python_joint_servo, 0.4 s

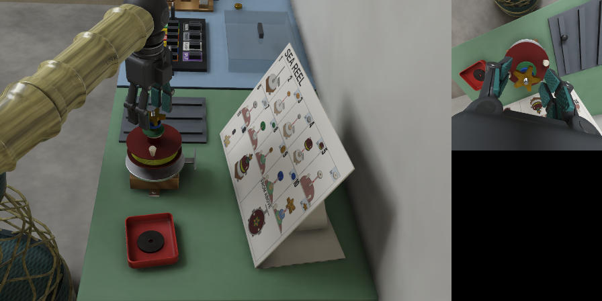R joints 123 23 86 105 -58 -91 -79, 586 81 182, 0 0 -100, 33 94 0, 64. Torso joints 417. Camera 926 -758 881, -15 73 -67, 97 25 6
arm.servo_j([2.144, 0.395, 1.498, 1.839, -1.021, -1.584, -1.377])
arm.gripper.move(0.064)
torso.move(0.417)

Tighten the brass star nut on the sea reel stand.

arm.servo_j([2.035, 0.406, 1.626, 1.841, -1.092, -1.680, -2.151])
torso.move(0.416)
